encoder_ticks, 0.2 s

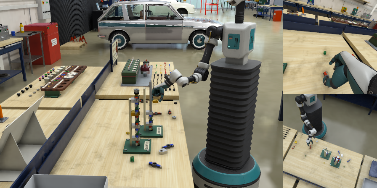R joints 15 6 83 -31 -76 96, 517 -376 866, 39 2 -92, 5 -100 0, 31, tips 15 15 124, 15 79 126, 6 43 74, -10 40 66, -21 39 60. Torso joints 411. Base. Camera 2166 719 1587, -76 -57 -32, -59 80 -1
2217,2120,2996,1699,1188,3142,31,15,15,124,15,79,126,6,43,74,-10,40,66,-21,39,60,411,0,0,2048

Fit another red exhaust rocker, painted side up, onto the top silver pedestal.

2155,2208,3055,1827,1226,3032,31,15,15,124,15,79,125,6,43,74,-10,40,65,-21,39,60,411,0,0,2048
